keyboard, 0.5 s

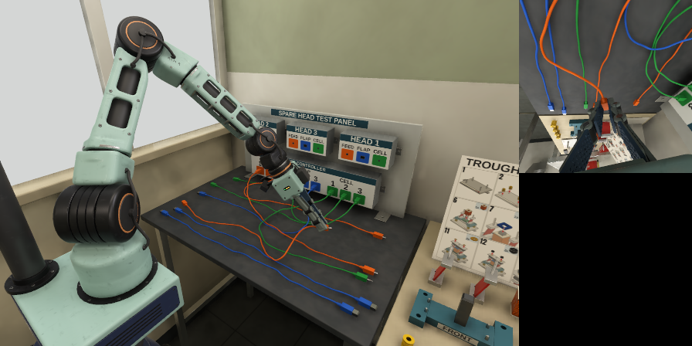R 155 463 673, 56 82 -13, 21 1 98, 13. Base. Camera 570, -1 41 91, 100 3 0

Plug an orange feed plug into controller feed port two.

> a54 r3 w101 q16 x13
